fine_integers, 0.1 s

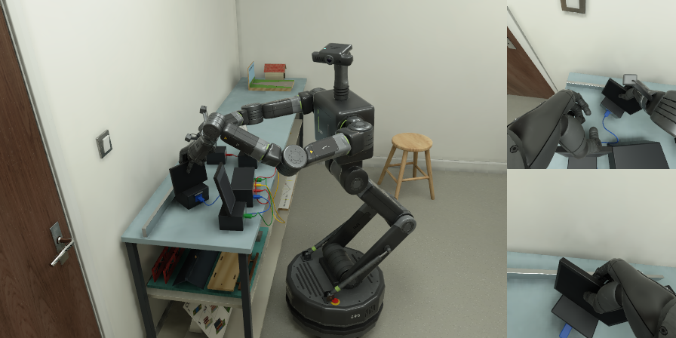R 700 -74 166, 18 20 -96, 62 -78 -5, 5, tips 16 40 123, 20 61 125, 3 59 125, -12 57 121, -27 55 109. L 633 104 306, -33 -55 -77, -93 7 36, 14, tips 17 -27 107, 17 -67 108, 6 -44 74, -10 -40 66, -21 -39 59. Base. Camera 782 1663 1078, -19 -86 -47, -97 24 -5
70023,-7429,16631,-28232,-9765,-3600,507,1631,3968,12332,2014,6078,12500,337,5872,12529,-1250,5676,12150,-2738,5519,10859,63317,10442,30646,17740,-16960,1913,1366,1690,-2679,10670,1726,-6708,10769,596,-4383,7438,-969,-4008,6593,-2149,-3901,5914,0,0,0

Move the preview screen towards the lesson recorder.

69716,-6883,17344,-28379,-9830,-3658,0,2216,7948,9812,1963,3597,11376,455,4488,11870,-1174,5057,11885,-2720,5428,10892,63339,10516,30606,17738,-16951,1916,1391,1693,-2673,10671,1707,-6766,10721,578,-4373,7493,-970,-4010,6607,-2145,-3893,5854,-7,-8,0
